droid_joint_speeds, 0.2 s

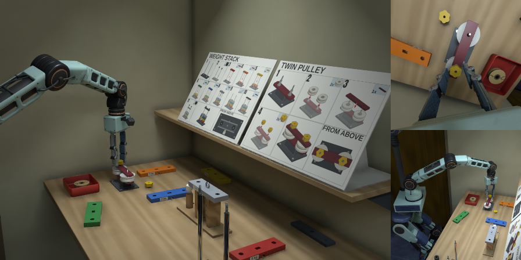R joints 4 57 26 59 -23 68 -87, 671 97 95, 0 1 -100, -96 -28 0, 40. Torso joints 310. Camera -325 -1220 628, 72 65 -25, 67 -74 0

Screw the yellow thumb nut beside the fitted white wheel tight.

[0.20, 0.09, 0.45, 0.01, -0.42, 0.08, -1.94, 0.71, 0.004]
